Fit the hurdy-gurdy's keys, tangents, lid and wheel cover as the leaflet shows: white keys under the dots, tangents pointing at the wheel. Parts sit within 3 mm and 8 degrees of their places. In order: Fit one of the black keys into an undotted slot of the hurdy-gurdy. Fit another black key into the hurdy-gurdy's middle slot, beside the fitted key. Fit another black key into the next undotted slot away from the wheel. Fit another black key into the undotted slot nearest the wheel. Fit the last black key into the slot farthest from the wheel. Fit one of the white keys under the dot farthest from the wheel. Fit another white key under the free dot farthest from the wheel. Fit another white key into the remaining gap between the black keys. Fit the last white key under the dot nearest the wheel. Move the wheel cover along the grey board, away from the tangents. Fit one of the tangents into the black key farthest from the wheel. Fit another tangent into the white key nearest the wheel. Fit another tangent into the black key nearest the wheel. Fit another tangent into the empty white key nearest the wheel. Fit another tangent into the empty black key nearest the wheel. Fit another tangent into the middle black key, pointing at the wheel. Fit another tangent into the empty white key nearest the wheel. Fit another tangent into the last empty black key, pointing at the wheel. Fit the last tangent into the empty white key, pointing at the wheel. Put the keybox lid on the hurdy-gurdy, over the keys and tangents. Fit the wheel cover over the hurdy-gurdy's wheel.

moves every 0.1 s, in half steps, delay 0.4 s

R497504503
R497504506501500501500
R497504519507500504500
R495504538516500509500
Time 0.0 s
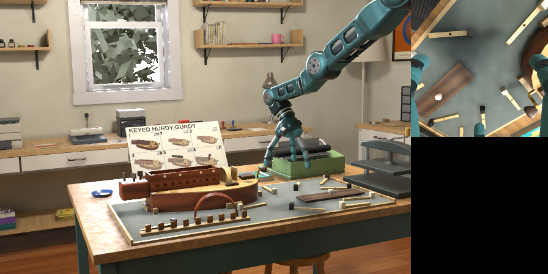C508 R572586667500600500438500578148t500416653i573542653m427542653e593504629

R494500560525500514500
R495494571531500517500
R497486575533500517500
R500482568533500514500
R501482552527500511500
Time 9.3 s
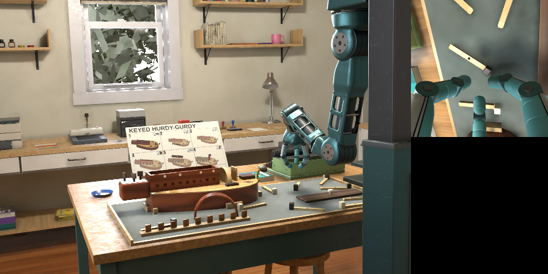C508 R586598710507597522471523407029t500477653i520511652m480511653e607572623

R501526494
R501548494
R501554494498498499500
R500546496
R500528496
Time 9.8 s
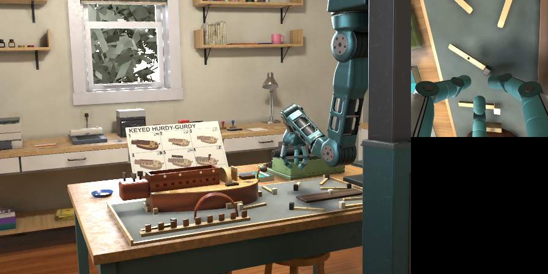C508 R586598710507597522471523407029t500477653i520511652m480511653e607572624

hold
hold
hold
hold
hold
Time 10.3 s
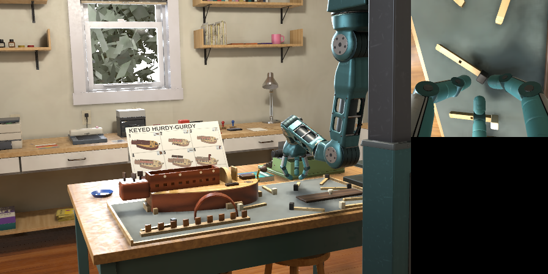C508 R586609710507597521472522407029t500477653i520511652m480511653e608573620

R500500496
hold
R502500497
R502500497
hold
R501504498
R501520498
R500536500500502500500
R501544498
R501540498
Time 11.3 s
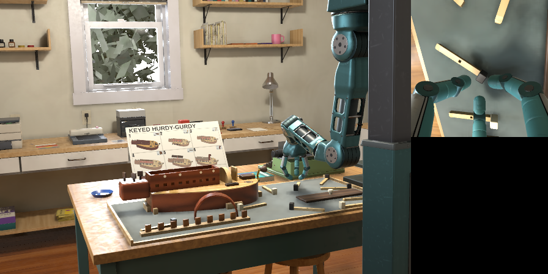C508 R586609709507597521472522407029t500477653i520511652m480511653e608573620

R500532496
R500522496
hold
R502504497
hold
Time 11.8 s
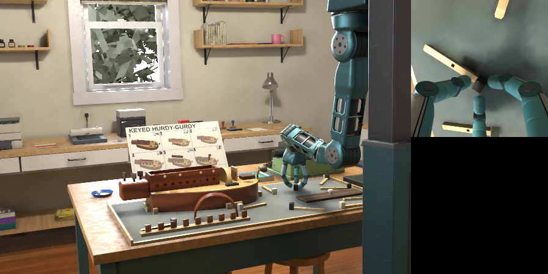C508 R586618710507598521471522407029t500477653i520511652m480511653e609573619

Rt500506500i496498500m505497500
hold
Ri496497500
Rt500504498i496498498m505497498
Rt500507497i491495496m509495496
Rt500509496i489494495m511494494
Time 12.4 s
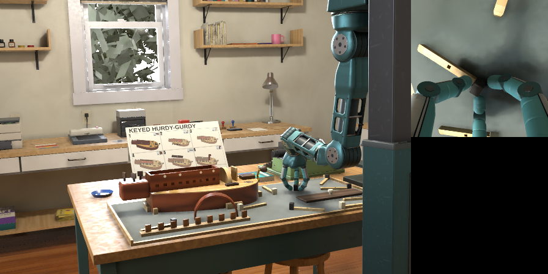C508 R586620710507597521471522407024t500480653i518510653m483510653e609573619

Rt500507497
Ri491495496m509495495
Ri492495496m508495496
R501488498t500505498m507496496
R501468498i493496497
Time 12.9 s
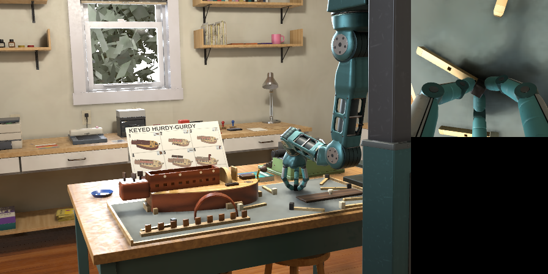C508 R586620709507597521471522407016t500484652i515509652m486508652e609573619

R501442498
R499418497
R495406492i492496496m507496497
R490410489
R484420481
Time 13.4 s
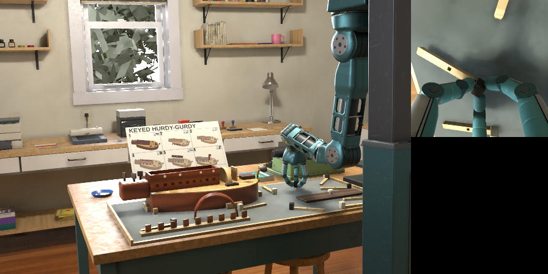C508 R586615710507597521471522407017t500484652i515509652m486508652e609573619

R474430474499496502500
R463442465497492501500
R454450456498490499500
R445462448498488499500
R437474442497486501500
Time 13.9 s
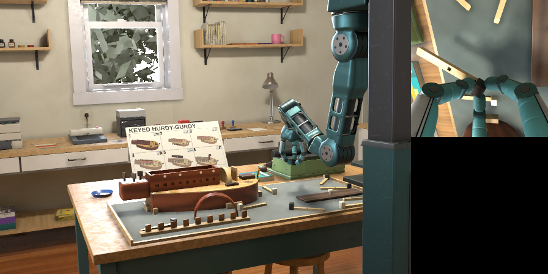C508 R583592707507597522471523407017t500484652i515509652m486508652e605572624

R428484434497482501500
R421494426497478501500
R414500419497476501500
R410502414497474501500
R405502414497472501500
